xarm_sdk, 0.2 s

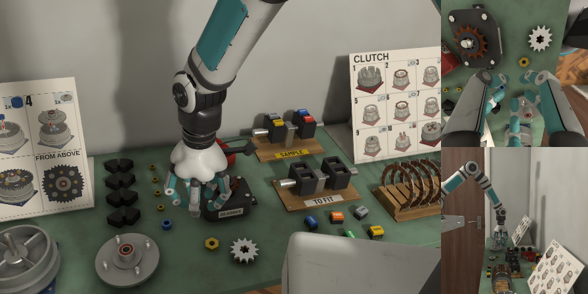R 405 363 118, 0 0 -100, -83 56 1, 41, tips 0 -28 147, 27 -9 147, 17 23 147, -17 23 147, -27 -9 147. Base. Camera -124 272 664, 79 8 -61, 13 -99 4
arm.set_servo_cartesian([405.0, 363.5, 118.2, 179.7, 0.0, -123.8])
arm.set_gripper_position(218)
arm.move_thumb(0.0, -28.4, 147.0)
arm.move_index(26.7, -8.9, 146.9)
arm.move_middle(16.6, 22.7, 146.7)
arm.move_ring(-16.6, 23.1, 146.9)
arm.move_little(-26.6, -8.8, 146.9)
base.move(0.0, 0.0, 0.0)

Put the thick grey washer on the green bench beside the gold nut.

arm.set_servo_cartesian([408.5, 362.4, 122.1, 179.8, 0.0, -123.7])
arm.set_gripper_position(224)
arm.move_thumb(0.0, -28.1, 146.6)
arm.move_index(26.8, -8.9, 146.9)
arm.move_middle(16.9, 23.4, 146.8)
arm.move_ring(-16.9, 23.8, 146.9)
arm.move_little(-27.3, -9.2, 147.0)
base.move(0.0, -0.1, 0.0)
